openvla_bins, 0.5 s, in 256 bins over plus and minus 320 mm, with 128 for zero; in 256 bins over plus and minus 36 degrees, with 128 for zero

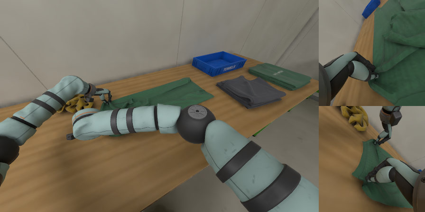R -223 110 493, 0 71 70, -13 -70 70, 0, tips 10 39 105, 18 37 104, 1 45 106. L -299 -24 629, 2 69 72, -53 62 -58, 0, tips 12 -31 105, 18 -43 106, 5 -43 106. Base. Head 0 28. Camera 442, 0 -72 -70

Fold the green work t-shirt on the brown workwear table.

131 119 122 128 130 130 0 128 128 128 128 128 128 128 128 128 131 119 121 126 123 124 1 128 128 128 128 128 128 128 128 128 128 128 128 128 128
